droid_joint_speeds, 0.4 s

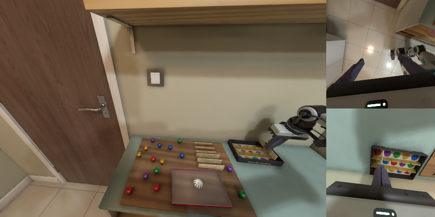R joints 94 103 -101 83 -92 69 8, 325 -698 64, 21 -11 -97, 47 88 0, 1. L joints 121 97 -97 131 -77 110 -143, 271 400 196, 0 0 -100, 0 -100 0, 128. Torso joints 335. Base. Head -21 30. Camera 155 -32 530, 81 -31 -50, -36 -93 0

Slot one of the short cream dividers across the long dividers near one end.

[-0.01, -0.02, -0.03, -0.01, 0.01, -0.04, 0.01, 0.98, 0.00, 0.00, 0.00, 0.00, 0.00, 0.00, 0.00, 0.00, 0.000, 0.000, 0.000, 0.000, 0.00, 0.00]
